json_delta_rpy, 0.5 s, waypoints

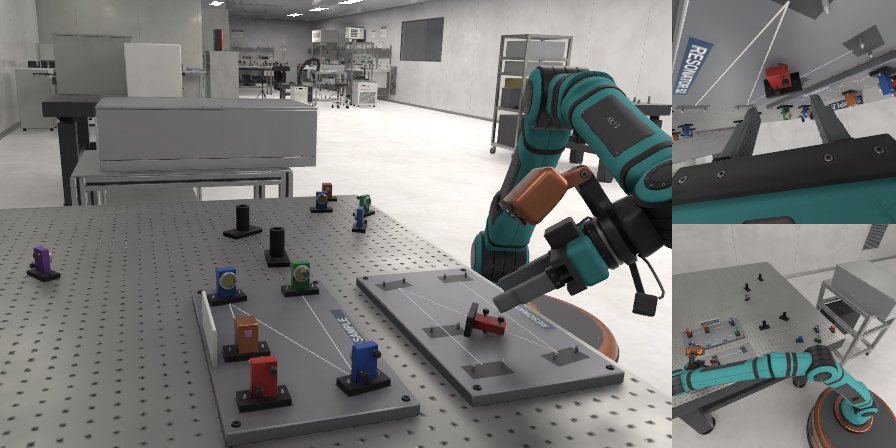R 689 644 75, 52 -60 -61, 75 66 0, 60. Base. Camera 1235 1165 354, -47 -84 -26, -88 48 3

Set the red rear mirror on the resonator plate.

{"arm": {"position": {"x": 6.4, "y": -5.2, "z": -42.0}, "rotation": {"roll": -0.9, "pitch": -0.8, "yaw": 0.0}}}
